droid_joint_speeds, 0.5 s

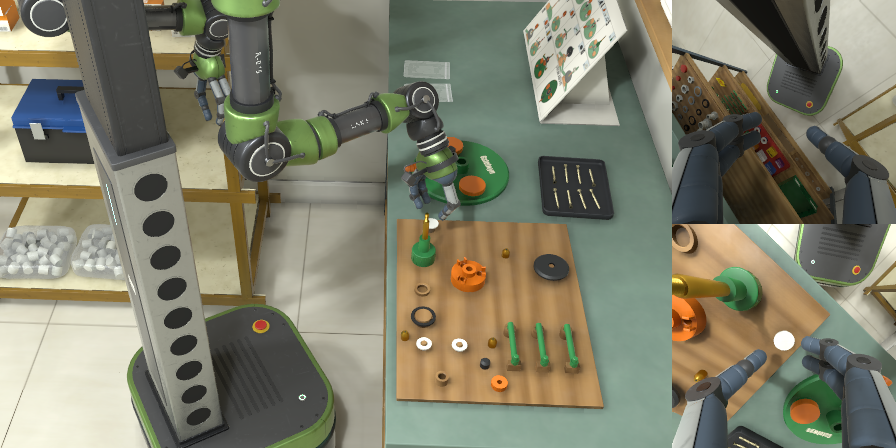R joints -4 -10 100 -40 -83 -97, 411 -266 927, 0 0 -100, -25 97 0, 38, tips 0 -28 146, 12 27 147, -12 27 147. L joints -6 -48 128 -15 -95 -74, 116 189 962, -9 -39 -92, -24 90 -36, 49, tips 0 34 146, 12 -32 146, -12 -33 147. Torso joints 825. Base. Camera -351 -1330 2118, 33 64 -69, 89 -46 -1

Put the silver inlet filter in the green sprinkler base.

[0.01, 0.02, -0.11, 0.00, 0.06, 0.04, 0.70, 0.000, 0.000, 0.000, 0.000, 0.000, 0.000, 0.000, 0.000, 0.000, 0.00, 0.00, 0.00, 0.00, 0.00, 0.00, 0.61, 0.000, 0.000, 0.000, 0.000, 0.000, 0.000, 0.000, 0.000, 0.000, 0.000, 0.000, 0.000, 0.000]
